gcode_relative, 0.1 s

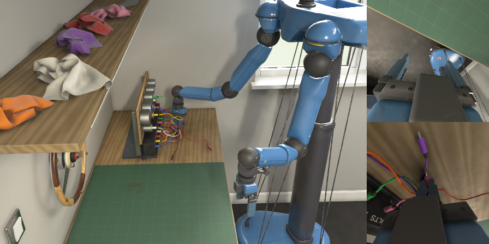R 488 -502 873, 4 6 -100, -83 56 0, 11. L 439 386 982, 0 0 -100, 0 -100 0, 94. Base. Camera 927 1391 1958, -21 -85 -48, -97 26 -3

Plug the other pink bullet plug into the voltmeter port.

T1 G91 G1 X-3.9 Y-4.6 Z8.0 A-0.2 B0.1 C0.8 S0.0
